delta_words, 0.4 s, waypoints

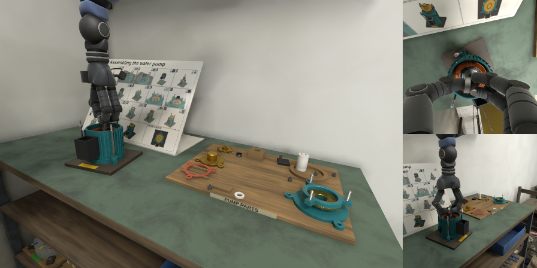R -301 170 623, 0 100 0, 74 0 -67, 9, tips 0 -19 159, 15 11 159, -15 14 159. Base. Camera 303, 1 30 95, 100 -4 0

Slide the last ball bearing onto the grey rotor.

R right 1 up 5 tipaway 0 close 9t500503498i500500500m500498499 B500500500
